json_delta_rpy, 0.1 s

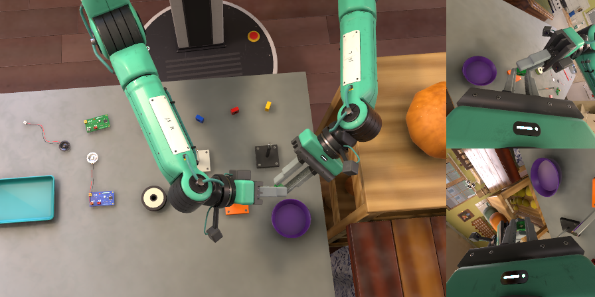R 678 118 993, 1 88 -48, -29 -46 -84, 19. L 663 135 994, 43 -77 -48, -55 -64 54, 19. Camera 894 -16 2095, -28 3 -96, 12 99 -1

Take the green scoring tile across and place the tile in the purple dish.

{"right": {"grip": 0.40}, "left": {"grip": 0.00}}
